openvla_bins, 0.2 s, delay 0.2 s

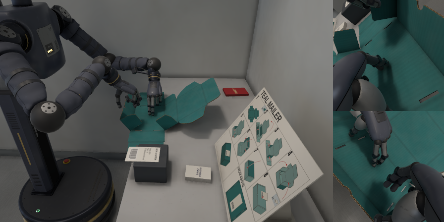R -175 -28 1083, -8 86 50, 94 -10 32, 50, tips 16 14 124, 24 79 125, 6 79 125, -10 40 66, -21 39 59. L -74 -17 1243, 3 88 47, 1 -47 88, 96, tips 15 12 123, 24 -106 124, 6 -107 126, -10 -40 66, -21 -39 60. Base. Camera 1380, -1 -86 -51

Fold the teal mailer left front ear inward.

128 128 128 128 128 128 134 128 128 128 128 128 128 128 128 128 128 128 128 128 128 128 128 128 128 128 128 128 236 128 128 128 128 128 128 128 128 128 128 128 128 128 128 128 128 128 128
